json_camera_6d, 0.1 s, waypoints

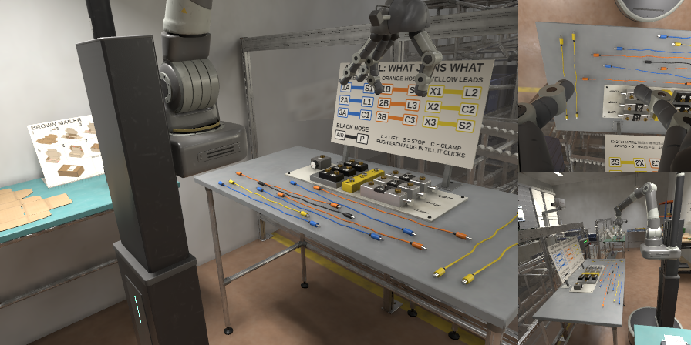R 302 -190 808, 8 94 32, -61 -21 76, 78, tips 0 -52 176, 30 125 157, 0 49 178, -30 125 157. Base. Camera 521, -8 -94 -32
{"arm": {"position": [0.302, -0.190, 0.808], "rotation": [-0.788, 0.261, -0.558, -0.610, -0.207, 0.765], "gripper": 0.078, "thumb": [0.000, -0.052, 0.176], "index": [0.030, 0.125, 0.157], "middle": [0.000, 0.049, 0.178], "ring": [-0.030, 0.125, 0.157]}, "base": [0.000, 0.000, 0.000]}

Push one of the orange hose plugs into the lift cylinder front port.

{"arm": {"position": [0.302, -0.190, 0.808], "rotation": [-0.788, 0.262, -0.557, -0.610, -0.208, 0.764], "gripper": 0.078, "thumb": [0.000, -0.052, 0.176], "index": [0.030, 0.125, 0.157], "middle": [0.000, 0.050, 0.178], "ring": [-0.030, 0.125, 0.157]}, "base": [0.000, 0.000, 0.025]}
